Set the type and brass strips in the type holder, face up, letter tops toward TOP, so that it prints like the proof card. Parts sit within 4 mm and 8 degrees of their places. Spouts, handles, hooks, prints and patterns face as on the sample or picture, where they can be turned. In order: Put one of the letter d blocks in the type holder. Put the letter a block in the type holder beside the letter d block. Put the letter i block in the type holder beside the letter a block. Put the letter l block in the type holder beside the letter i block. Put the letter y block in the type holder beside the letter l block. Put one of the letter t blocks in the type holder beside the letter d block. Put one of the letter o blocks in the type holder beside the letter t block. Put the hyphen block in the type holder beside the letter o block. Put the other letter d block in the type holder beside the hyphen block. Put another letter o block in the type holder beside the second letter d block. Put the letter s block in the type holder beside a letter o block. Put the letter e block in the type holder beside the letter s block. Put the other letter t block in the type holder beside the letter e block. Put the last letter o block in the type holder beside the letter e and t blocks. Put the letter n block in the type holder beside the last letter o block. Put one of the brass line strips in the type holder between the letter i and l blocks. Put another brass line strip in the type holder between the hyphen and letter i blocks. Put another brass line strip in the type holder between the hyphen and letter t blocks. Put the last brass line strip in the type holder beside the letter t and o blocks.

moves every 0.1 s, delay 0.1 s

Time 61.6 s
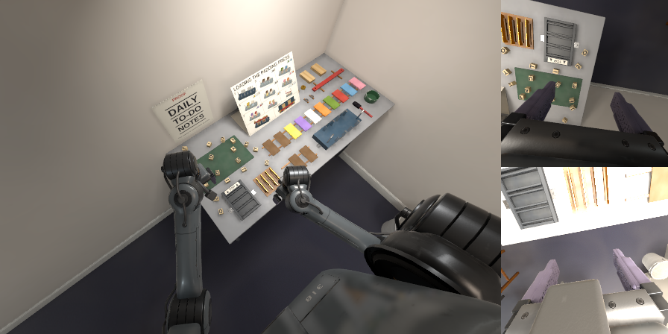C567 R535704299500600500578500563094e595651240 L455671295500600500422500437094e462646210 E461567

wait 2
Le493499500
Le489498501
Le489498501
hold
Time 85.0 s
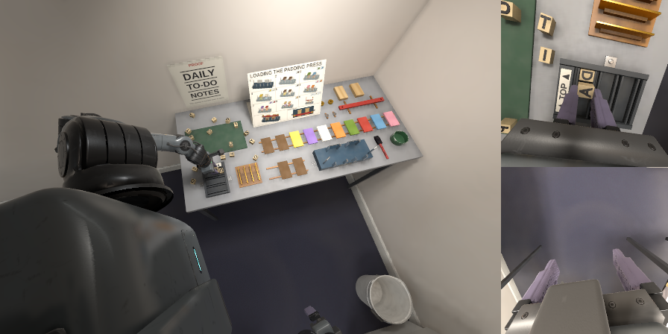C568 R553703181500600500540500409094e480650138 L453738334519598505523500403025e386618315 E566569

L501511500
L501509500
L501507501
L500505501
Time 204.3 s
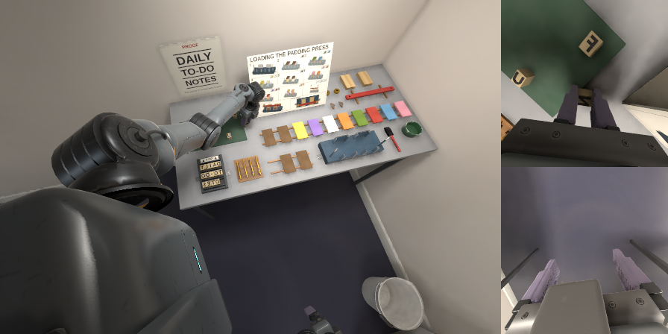C568 R553704181500600500541500409094e480650138 L492723395477597493569521569025e461637329 E566569

R500483500e499483501 L500483500e500483500
R500478501e500479500 L501478501e499479500
R500478501e501480498 L500478500e499481499
R500482499e500481501 L500482499e500481500
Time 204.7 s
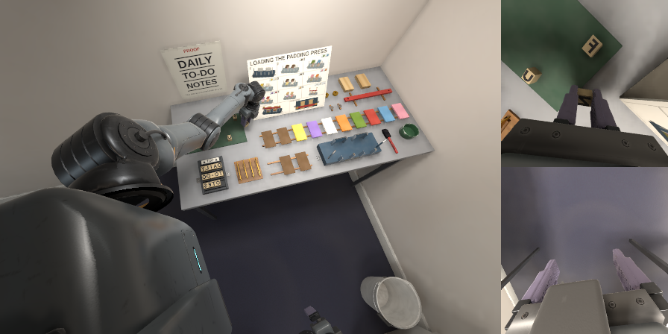C568 R553702181500600500540500409094e481650138 L492722396477597493569521569025e460637329 E566569

R500489499e498486504 L500489499e501484501
hold
hold
hold
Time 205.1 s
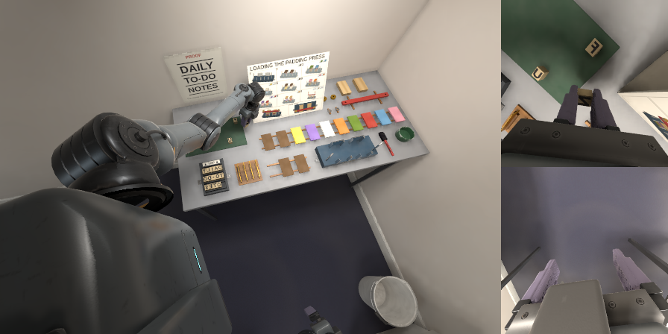C568 R553703181500600500541500409094e480650138 L492723395477597493569521569025e461637329 E566569

hold
hold
L498500495501504500500
R500500500 L496501488501510499500
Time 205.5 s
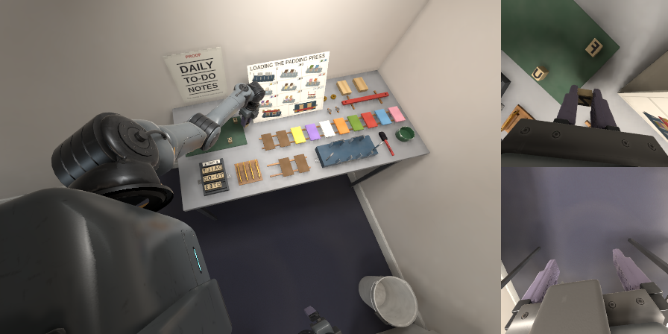C568 R553703181500600500540500409094e480650138 L492723395477597493569521569025e460637329 E566569

L492504476500518498500
L489504466500526497500
L486504456499533496500
L484504451498537496500
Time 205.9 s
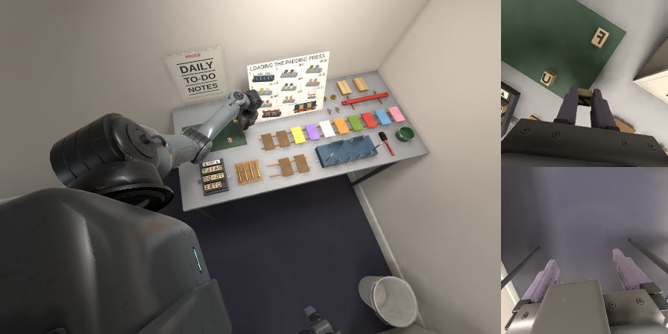C568 R553703181500600500540500409094e480650138 L489724386479598500585518549025e451646318 E566569

L484504449498539496500
L485503449498540496500
L485503448497540496500
L485502447496540497500e458496474
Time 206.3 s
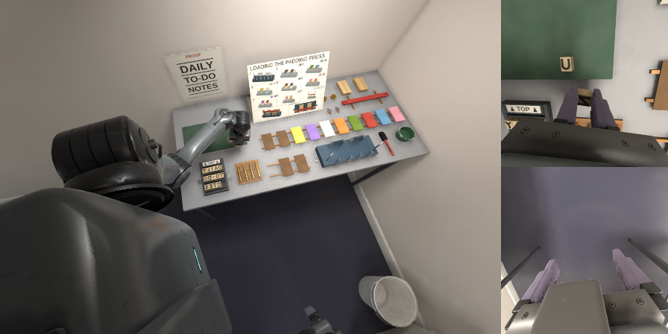C568 R553703181500600500540500409094e480650138 L482725364488599508599513493025e433652300 E566569

L484502447495540497500e457491480
L485503446495540498500e454485489
L484503447495539498500e454481496
L484503447495539499500e457478501
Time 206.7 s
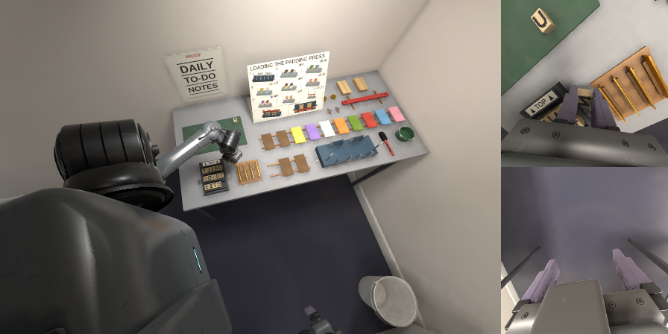C568 R553703181500600500541500409094e480650138 L475726340496600508577508437025e413648292 E566569

L485502452495536499500e465479505
L488501459496530500500e474481507
L491501471497521500500e484487506
L495501483498513500500e491492504
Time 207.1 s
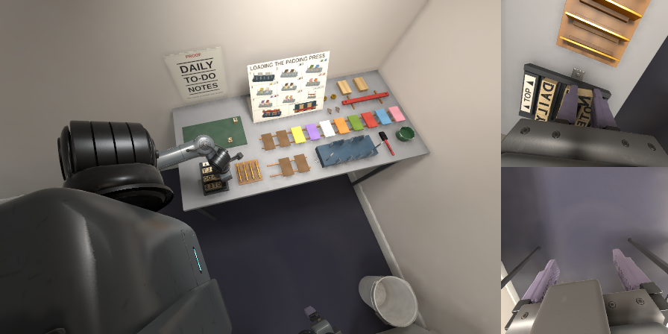C568 R553703181500600500540500409094e480650138 L469727319500600502534502406025e397639293 E566569

L498500493499506500500
L499500498
hold
hold
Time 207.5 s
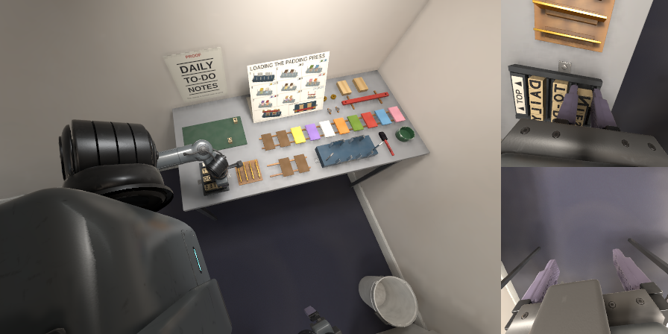C568 R553703181500600500541500409094e480650138 L467727314500600500523500403025e395636294 E566569

L500505501
L500510501
L500512500
L500511500
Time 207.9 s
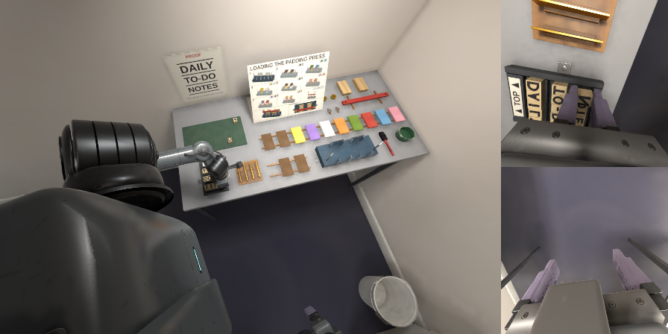C568 R553703181500600500540500409094e480650138 L467730315500600500523500403025e395636295 E566569

L499509500
L499507500
L499506500
hold
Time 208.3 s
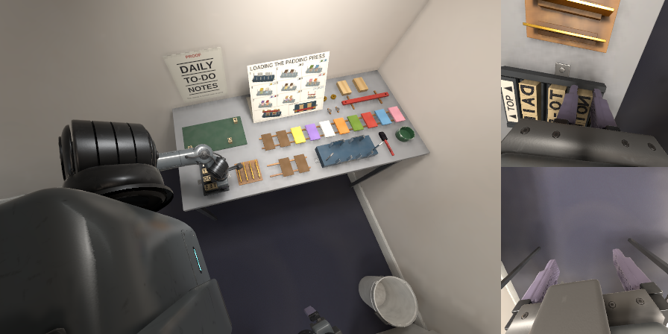C568 R553703181500600500540500409094e480650138 L467734315500600500523500403025e395636296 E566569

L500501500
hold
hold
L500501500500500500510
L500501500500500500507
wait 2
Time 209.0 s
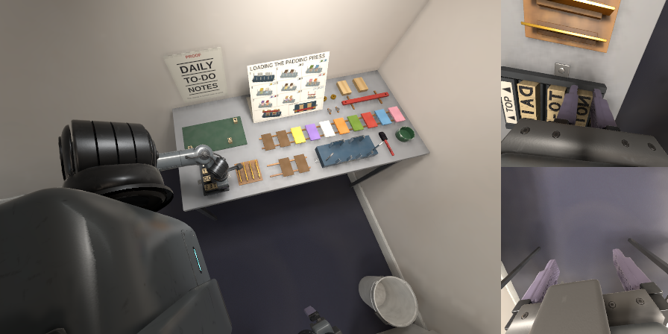C568 R553703181500600500541500409094e480650138 L467734315500600500523500403030e395636297 E566569

hold
hold
L500495500e499500495
L500488500
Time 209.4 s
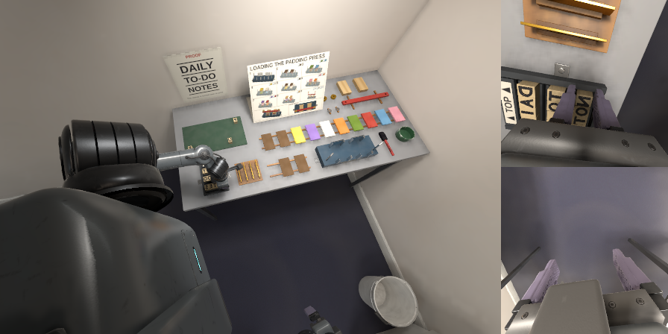C568 R553703181500600500541500409094e480650138 L467734315500600500523500403032e395636297 E566569

L501486500500497500500
L502489502500493500500
L506493505500486500492
L510497508500477500500e515516481
